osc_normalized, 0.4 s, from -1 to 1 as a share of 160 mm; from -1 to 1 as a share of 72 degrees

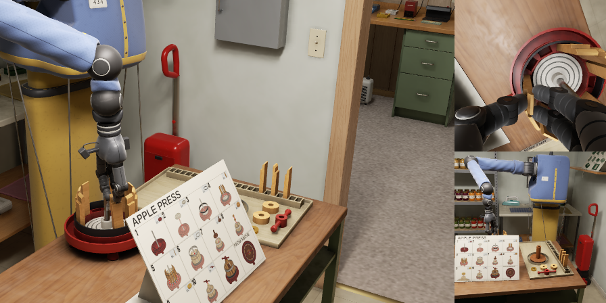R 706 -468 183, 0 8 -100, -95 32 3, 3, tips 0 -13 176, 15 12 178, -15 12 178. Camera 1908 -1497 948, -58 72 -37, 77 64 5

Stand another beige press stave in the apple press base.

[0.007, 0.047, -0.073, -0.041, 0.006, -0.001, 0.99, 0.000, 0.000, 0.000, 0.000, 0.000, 0.000, 0.000, 0.000, 0.000]
